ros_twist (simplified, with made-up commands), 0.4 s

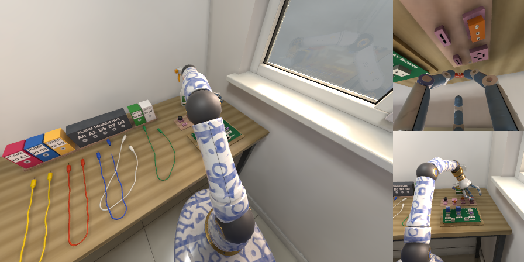R 612 -135 927, 3 -52 -85, 84 -46 30, 48, tips 0 -16 147, 15 11 149, -52 30 146. Camera 17 129 1398, 66 -19 -73, -27 -96 0

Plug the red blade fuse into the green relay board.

twist: {linear: {x: 0.011, y: 0.005, z: -0.002}, angular: {x: 0.26, y: -0.15, z: -0.56}}
gripper: {position: 0.033}
thumb: {thumb_x: 0.000, thumb_y: 0.000, thumb_z: 0.000}
index: {index_x: 0.000, index_y: 0.000, index_z: 0.000}
middle: {middle_x: 0.000, middle_y: 0.000, middle_z: 0.000}
